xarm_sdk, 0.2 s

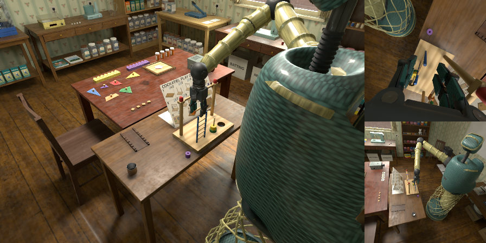R 569 -157 266, -1 -3 -100, 99 15 -1, 50. Base. Camera -88 604 977, 56 -55 -62, -70 -72 0
arm.set_servo_cartesian([569.2, -157.4, 266.3, -179.3, 1.6, 98.7])
arm.set_gripper_position(380)
base.move(0.0, 0.0, 0.0)

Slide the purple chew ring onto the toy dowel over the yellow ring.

arm.set_servo_cartesian([564.5, -115.4, 235.1, -179.6, 1.2, 99.7])
